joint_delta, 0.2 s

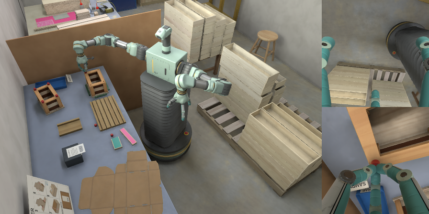R joints 105 94 -96 84 -135 123 115, 313 -659 157, 0 -1 -100, 97 22 0, 0, tips 0 -6 147, 8 5 147, -8 5 148. L joints 128 65 -99 111 -117 137 -79, 380 355 320, 0 0 -100, 24 -97 0, 142, tips 0 82 147, 71 -41 147, -71 -41 147. Torso joints 308. Base. Camera 1334 869 1444, -57 -40 -72, -57 82 0

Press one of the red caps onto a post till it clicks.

R489500476498533454526499t500506496i493496495m507495495 L498495500496500499501500 B500500500
